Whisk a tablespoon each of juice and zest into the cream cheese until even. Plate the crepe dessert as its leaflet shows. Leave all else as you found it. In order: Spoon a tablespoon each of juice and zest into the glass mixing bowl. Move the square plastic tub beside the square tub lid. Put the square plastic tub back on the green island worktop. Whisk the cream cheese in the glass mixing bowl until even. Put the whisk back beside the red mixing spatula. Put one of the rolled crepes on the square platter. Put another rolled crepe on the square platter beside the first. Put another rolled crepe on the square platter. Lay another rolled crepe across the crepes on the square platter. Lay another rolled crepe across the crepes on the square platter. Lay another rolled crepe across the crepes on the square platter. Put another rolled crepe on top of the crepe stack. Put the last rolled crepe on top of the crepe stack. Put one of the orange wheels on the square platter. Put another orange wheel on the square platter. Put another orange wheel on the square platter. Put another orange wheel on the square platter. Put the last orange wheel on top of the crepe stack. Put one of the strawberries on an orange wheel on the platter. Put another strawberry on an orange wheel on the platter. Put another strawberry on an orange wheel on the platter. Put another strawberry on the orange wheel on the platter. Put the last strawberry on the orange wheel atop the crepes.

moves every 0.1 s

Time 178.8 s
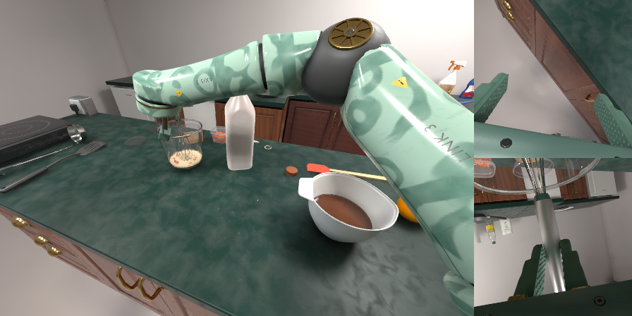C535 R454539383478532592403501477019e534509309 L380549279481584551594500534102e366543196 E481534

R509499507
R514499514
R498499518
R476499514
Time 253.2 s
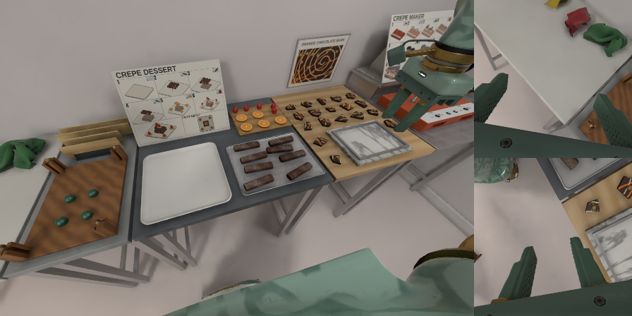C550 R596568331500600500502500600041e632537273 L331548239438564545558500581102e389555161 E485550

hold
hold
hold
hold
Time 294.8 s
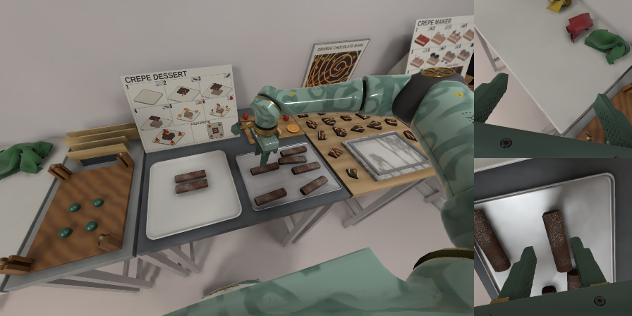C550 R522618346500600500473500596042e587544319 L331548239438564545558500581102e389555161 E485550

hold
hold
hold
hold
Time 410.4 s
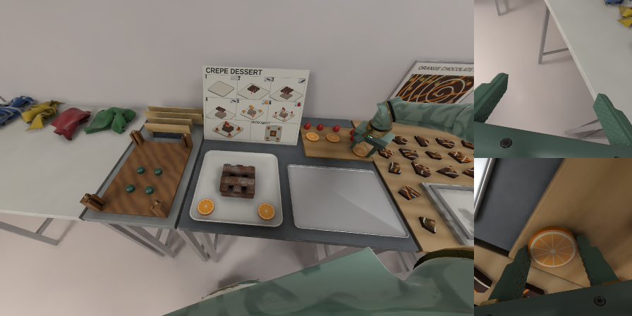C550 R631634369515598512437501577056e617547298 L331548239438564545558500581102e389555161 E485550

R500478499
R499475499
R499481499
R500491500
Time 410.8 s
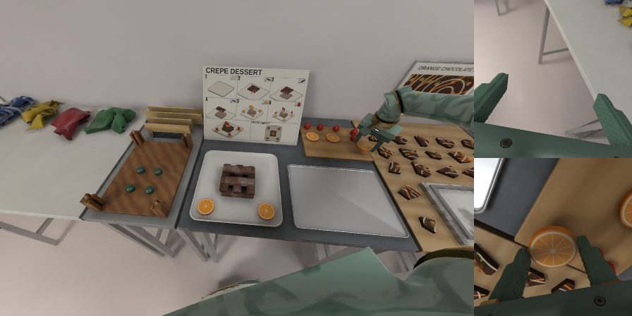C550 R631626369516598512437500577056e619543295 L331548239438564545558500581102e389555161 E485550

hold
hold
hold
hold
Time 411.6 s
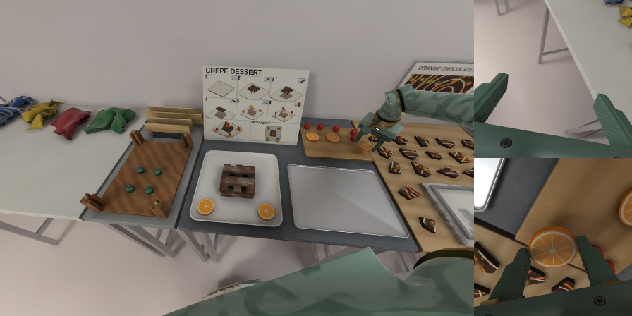C550 R631625369516598512437501577056e619543295 L331548239438564545558500581102e389555161 E485550

hold
hold
hold
hold
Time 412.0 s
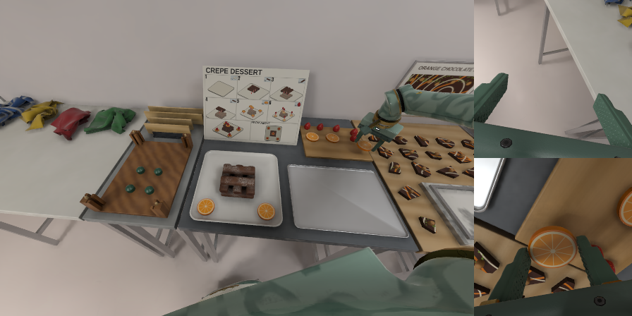C550 R631625369516598512437501577056e619543295 L331548239438564545558500581102e389555161 E485550

hold
hold
hold
hold
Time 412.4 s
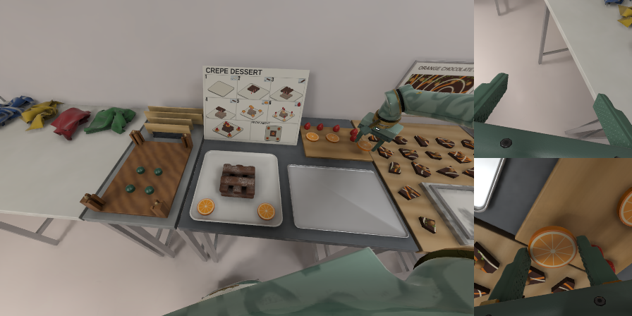C550 R631625369516598512437501577056e619543295 L331548239438564545558500581102e389555161 E485550

hold
hold
hold
hold
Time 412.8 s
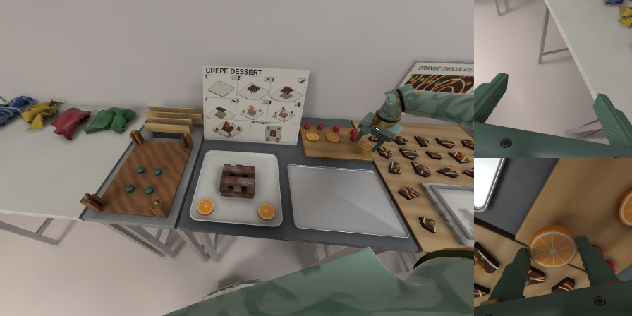C550 R631625369516598512437501577056e619543295 L331548239438564545558500581102e389555161 E485550

hold
hold
hold
R486499499
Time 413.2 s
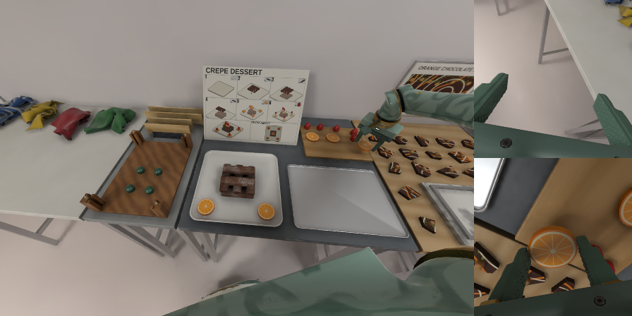C550 R631625369516598512437501577056e619543295 L331548239438564545558500581102e389555161 E485550

R470500498
R453500497
R441501496e493492508
R434500496
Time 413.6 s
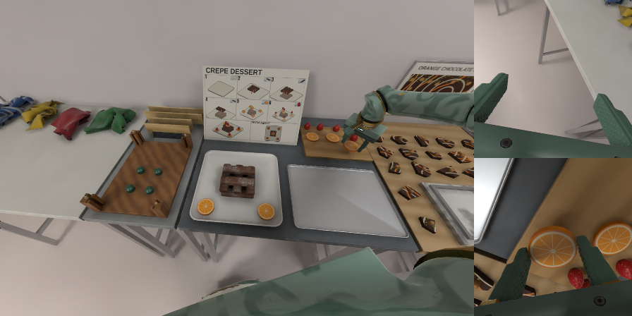C550 R613625368516598512437500577056e618541296 L331548239438564545558500581102e388555161 E485550

R432500496500500501500
R432501495
R434501495
R433501496
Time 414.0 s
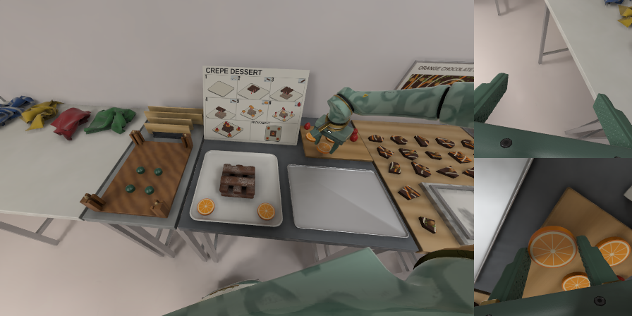C550 R585626367515598512437500577056e611540304 L331548239438564545558500581102e388555161 E485550

R433501496
R434501495
R433500496
R433500496
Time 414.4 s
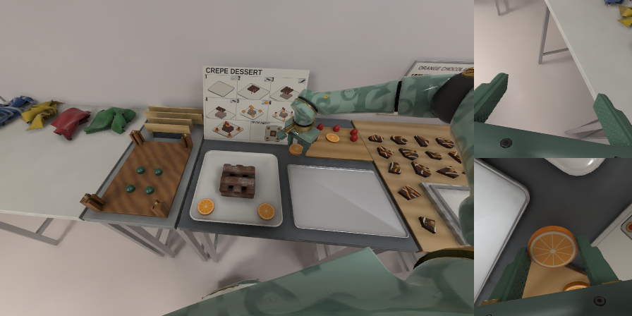C550 R558626365515598512437500577056e597540314 L331548239438564544558500581102e389555161 E485550

R432500496
R434501496
R433501496
R434501496
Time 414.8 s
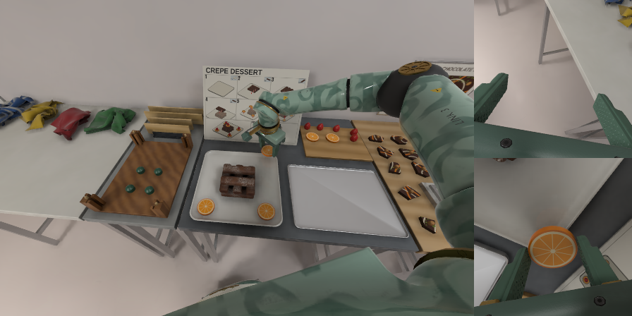C550 R533627364515598512437500578056e577542322 L331548239438564544558500581102e389555161 E485550

R434500496
R434500496
R433500495
R434500496
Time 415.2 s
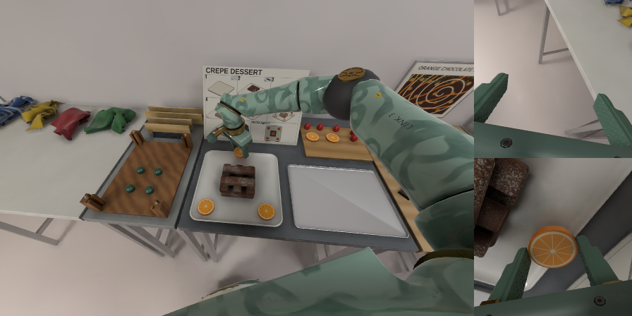C550 R501627362515598512437500577056e552546323 L331548239438564544558500581102e389555161 E485550

R438502496
R452510498
R468518498
R485519500
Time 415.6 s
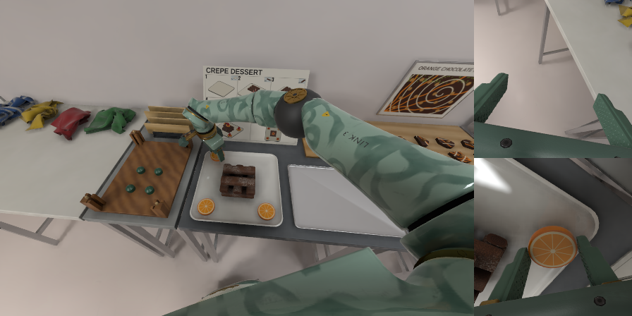C550 R481631361515598511437501578056e530553317 L331548239438564544558500581102e389555161 E485550

R497515501
R502509501
R501504500501500500507
hold
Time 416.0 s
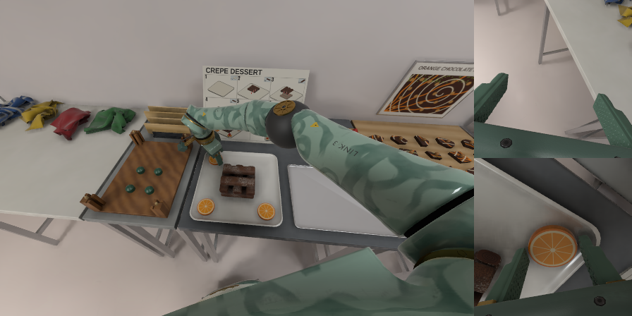C550 R480636361515598512437500578063e527556316 L331548239438564545558500581102e389555161 E485550

R500499500
hold
hold
hold
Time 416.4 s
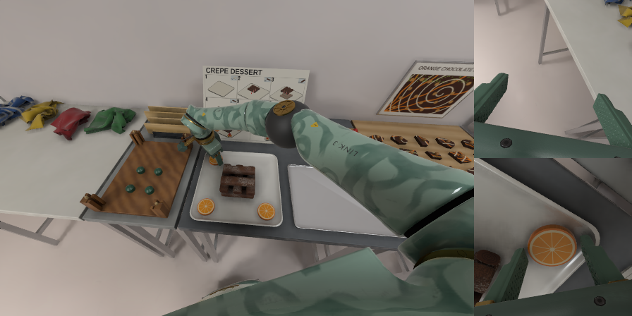C550 R480635361515598512437500578063e527556316 L331548239438564545558500581102e389555161 E485550

hold
hold
hold
hold
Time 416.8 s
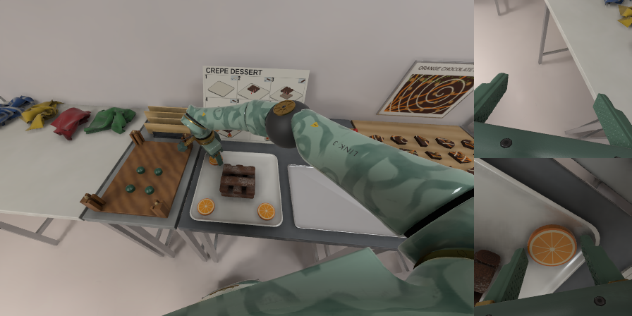C550 R480635361515598512437500578063e527556316 L331548239438564545558500581102e389555161 E485550

hold
hold
hold
hold
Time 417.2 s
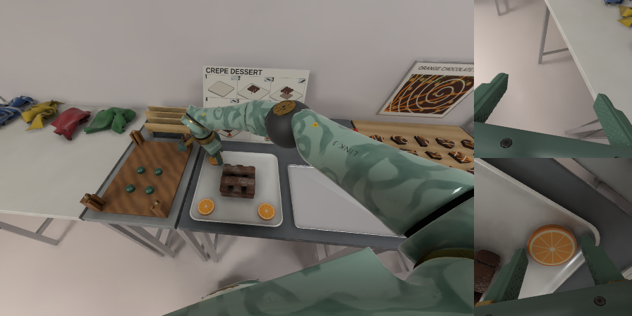C550 R480635361515598512437500578063e527556316 L331548239438564545558500581102e389555161 E485550

hold
hold
hold
hold
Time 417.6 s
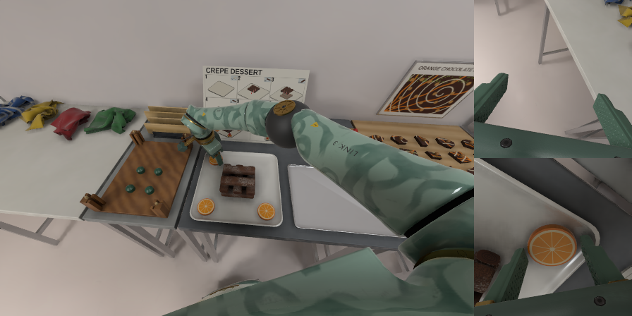C550 R480635361515598512437500578063e527556316 L331548239438564545558500581102e389555161 E485550

hold
R504487500500502501500
R511474501499506501500
R528465502498514502500
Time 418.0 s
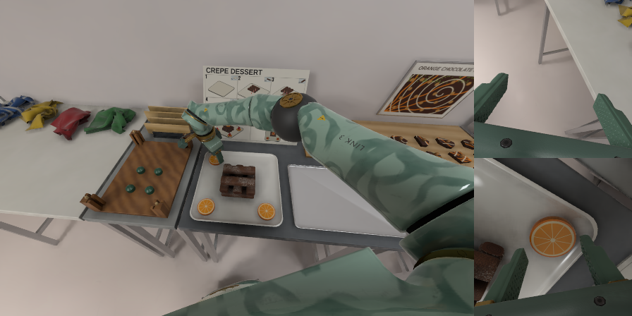C550 R481630361514598511440500580063e531552318 L331548239438564545558500581102e389555161 E485550

R545465502497522503503
R557471503498529505500
R562479503498533506500
R565486504499535507500
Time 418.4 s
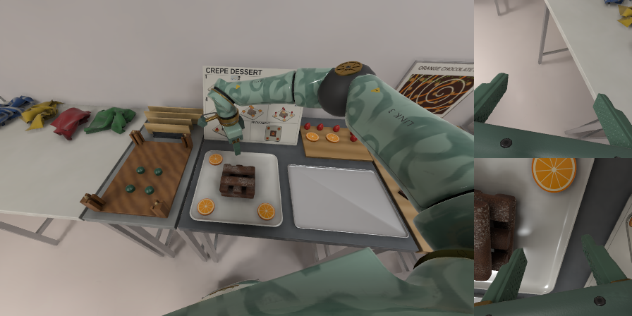C550 R499619362512599505467499594066e556542324 L331548239438564545558500581102e389556161 E485550

R566490505499536507500
R566491507499536506500
R565491510499536506503
R563492514500535506500
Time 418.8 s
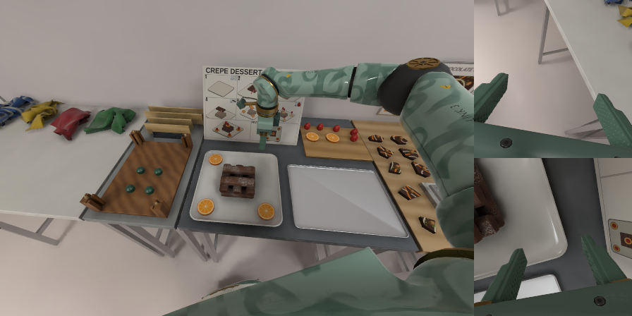C550 R529614365502600501524499597066e582541320 L331548239438564545558500581102e389556161 E485550

R563492518502535505500
R562492522504535504500
R561492526504535504504
R560492528504534505500
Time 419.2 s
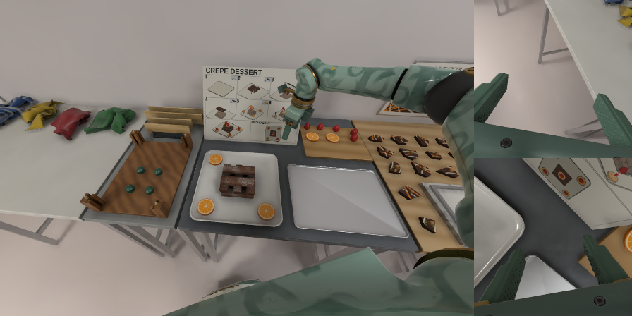C550 R555611374496600505568499573070e599541313 L331548239438564545558500581102e389556161 E485550

R560494529505534504500
R558503528505533503500
R555512527505531502500
R546517523505526501500
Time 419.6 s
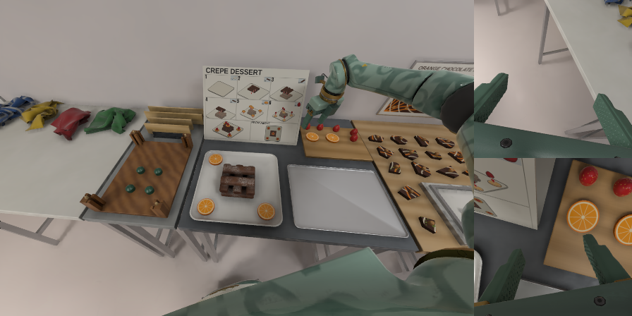C550 R580612385494599514594501533070e604544309 L331548239438564545558500581102e389556161 E485550

R532516516504518501500
R516510508502509500500
hold
R499500500501500499500
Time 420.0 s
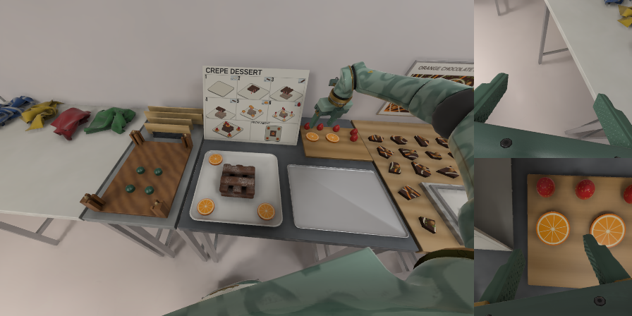C550 R589617389496598518599501516070e603547310 L331548239438564545558500581102e389555161 E485550

R499500500
hold
hold
hold
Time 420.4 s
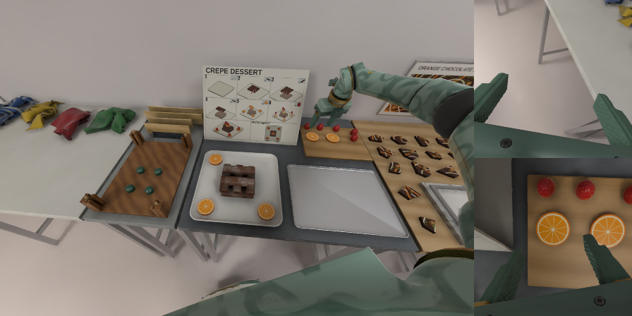C550 R588617390497598519599500516070e604547309 L331548239438564545558500581102e389555161 E485550

hold
hold
hold
hold
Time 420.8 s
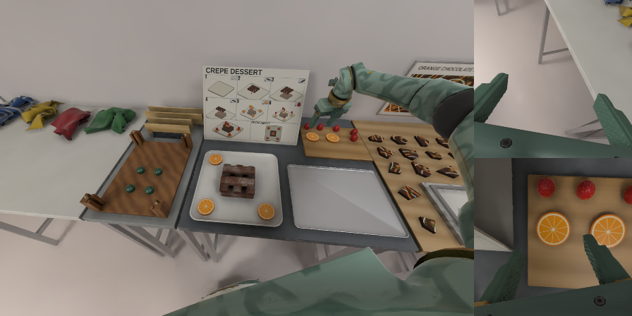C550 R588617390497598519599500517070e604547310 L331548239438564545558500581102e389555161 E485550

hold
hold
hold
hold
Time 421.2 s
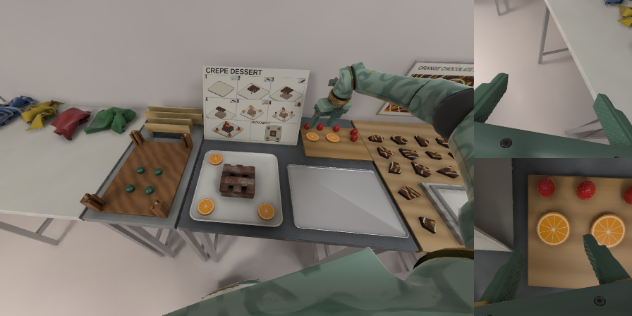C550 R588617390497598519599500517070e604547310 L331548239438564545558500581102e389555161 E485550

hold
hold
hold
hold
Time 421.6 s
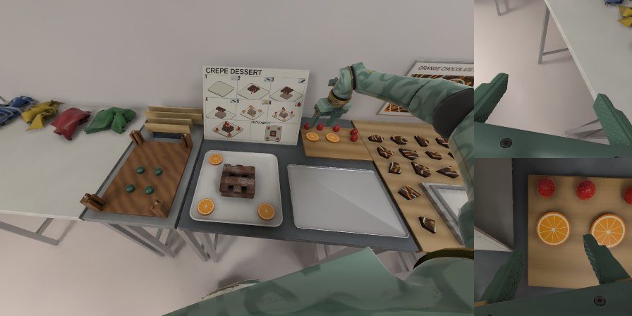C550 R588617390497598519599500517070e604547310 L331548239438564545558500581102e389555161 E485550

hold
hold
R499509502
R499519505
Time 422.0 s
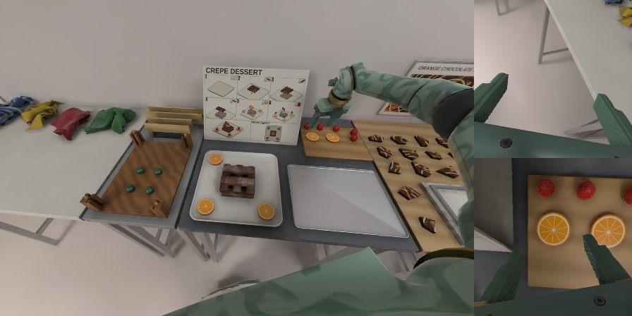C550 R588617390497598519599500517070e603548310 L331548239438564545558500581102e389555161 E485550

R498527507
R498529507
R499527504
R500523502501500500500
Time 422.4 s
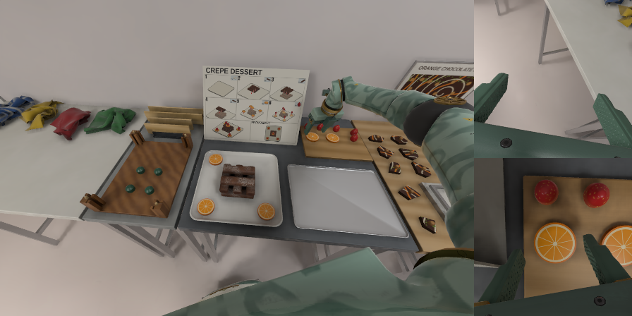C550 R588628392497598518599500517070e596554313 L331548239438564545558500581102e389555160 E485550

R501517500
R500513500
R500507500
hold
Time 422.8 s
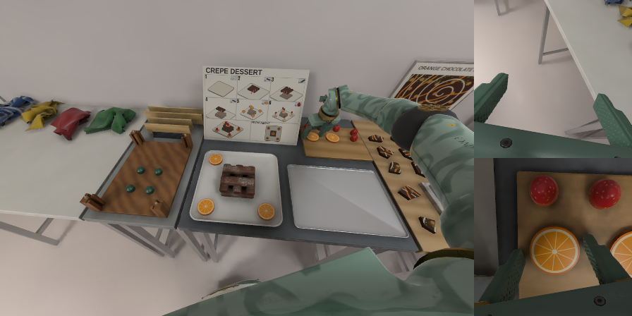C550 R587635393497598519599500517070e594558313 L331548239438564545558500581102e389555161 E485550

hold
R501499500500500500497
R501500500500500500496
R500500500
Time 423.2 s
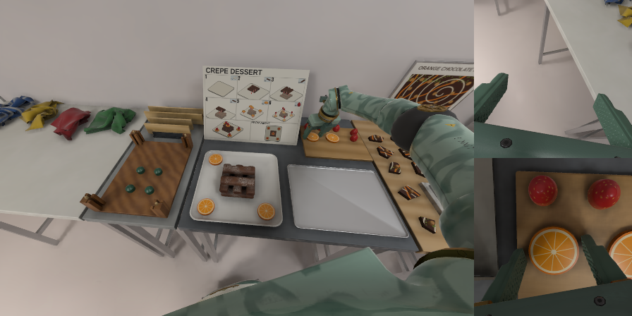C550 R588635393497598519599500517066e594558314 L331548239438564545558500581102e389555161 E485550

R500500500500500500497
hold
R500499499500500500497
hold
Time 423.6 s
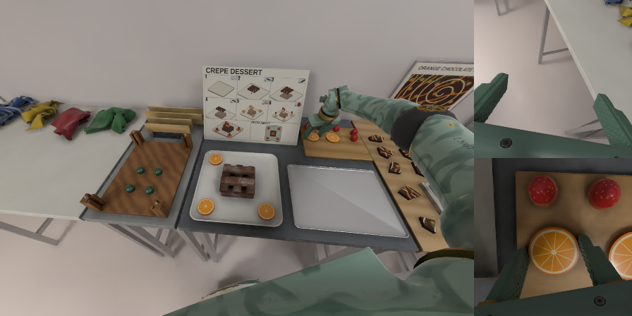C550 R588636392497598519599500517060e594558313 L331548239438564545558500581102e389555161 E485550

R500499500500500500497
hold
hold
R500498500
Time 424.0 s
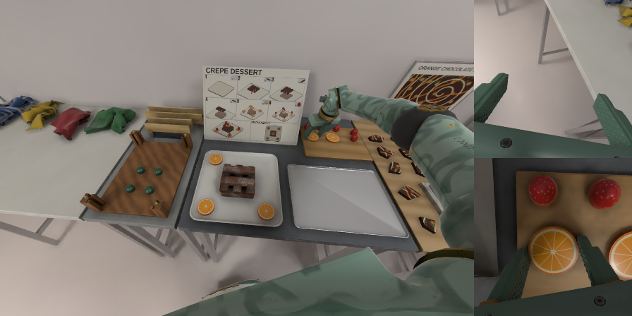C550 R588635393497598519599500517057e594558313 L331548239438564545558500581102e389555161 E485550

R500490500500500500497
R500481499500500500496
R500476499
R500477499
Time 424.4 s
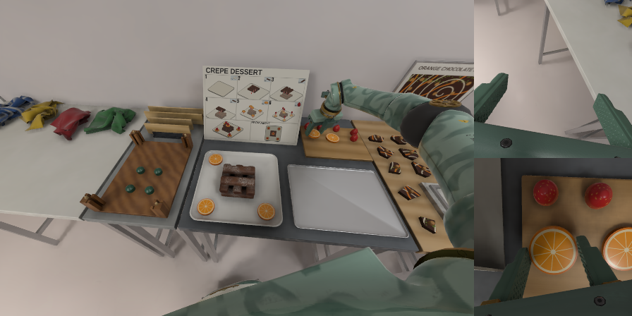C550 R587629393497598519599500517055e597554313 L331548239438564545558500581102e389555161 E485550

R500486500
R500494500500500500496
R500499500500500500509
hold
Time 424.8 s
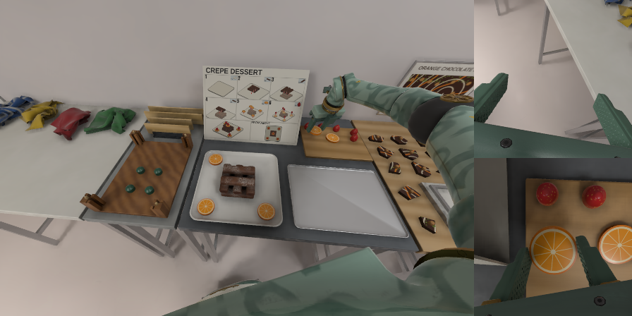C550 R587625392497598519599500517054e598552312 L331548239438564545558500581102e389555160 E485550

hold
hold
hold
hold
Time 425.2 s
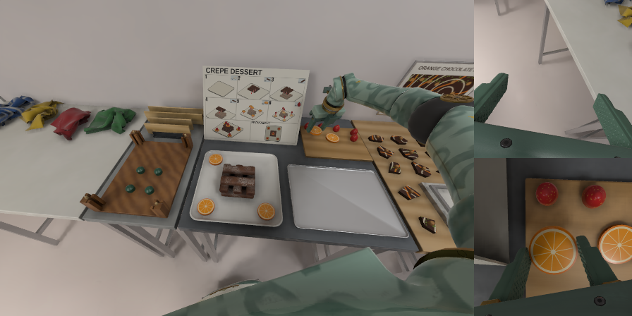C550 R588625392497598519599500516055e598552312 L331548239438564545558500581102e389555161 E485550

hold
hold
hold
hold
